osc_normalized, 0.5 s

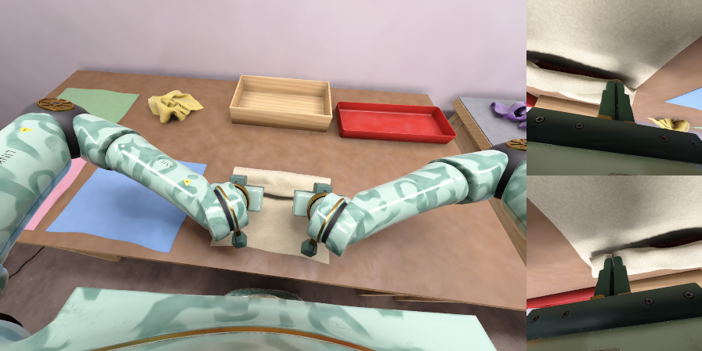R 398 -110 35, 62 -5 -78, 7 100 -1, 3. L 408 68 35, 62 -4 -78, 6 100 0, 2. Base. Camera 169 5 479, 54 3 -84, 6 -100 0

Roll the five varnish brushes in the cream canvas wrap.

[0.202, 0.049, -0.001, -0.001, 0.003, -0.003, 0.94, 0.197, 0.054, -0.001, 0.000, 0.000, 0.000, 0.95, -0.198, -0.053, 0.000]
